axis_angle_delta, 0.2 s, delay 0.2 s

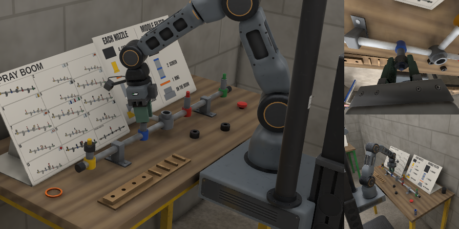R 413 150 106, -17 -8 -98, 41 -91 0, 29. Base. Camera -529 1365 798, 52 -75 -41, -81 -59 5

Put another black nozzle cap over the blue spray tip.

position: 0.0 0.1 -0.1; rotation: -0.37 -0.83 -0.43 0.1; gripper: 4.4
base: 0.0 0.0 0.0
